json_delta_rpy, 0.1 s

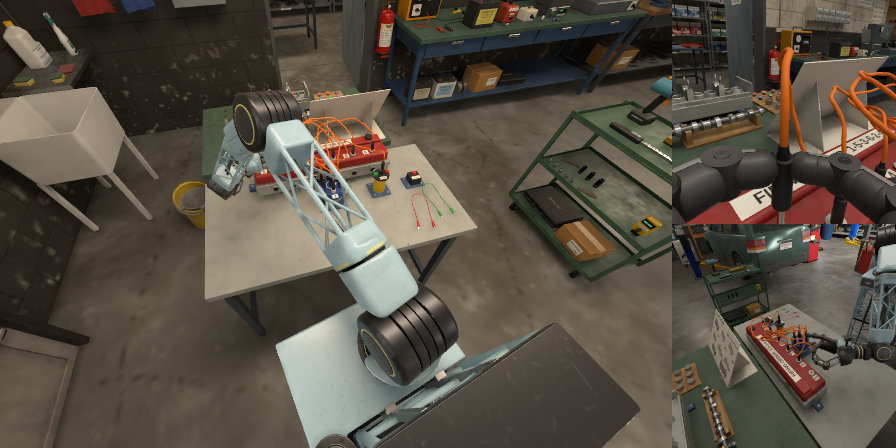R 959 21 284, 65 -75 -6, -76 -65 0, 7, tips 0 -16 156, 30 95 176, 0 14 159, -30 95 177. Base. Camera 7 171 974, 53 -27 -81, -45 -89 0

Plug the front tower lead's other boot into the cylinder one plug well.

{"arm": {"position": {"x": 0.2, "y": -0.9, "z": -12.2}, "grip": 0.00}}
